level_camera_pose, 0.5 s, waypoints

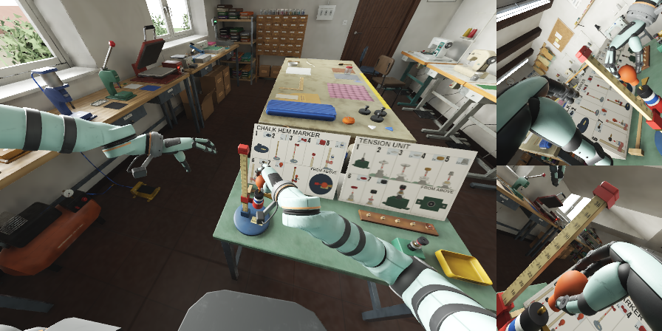R 42 405 345, -19 85 49, -20 -53 83, 36, tips 15 15 105, 19 63 106, 3 63 105. L -146 340 375, 41 89 18, -82 45 -36, 81, tips 13 10 103, 18 -89 104, 3 -89 105. Base. Camera 666, 0 70 72, 100 1 0
R510601336481585549480447583036t500500500i500500500m500500500 L463585344541589518418545464081t500500500i500500500m500500500 B500500500

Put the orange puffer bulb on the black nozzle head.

R509603336480584550479447582021t500505499i499498500m500497499 L464585344
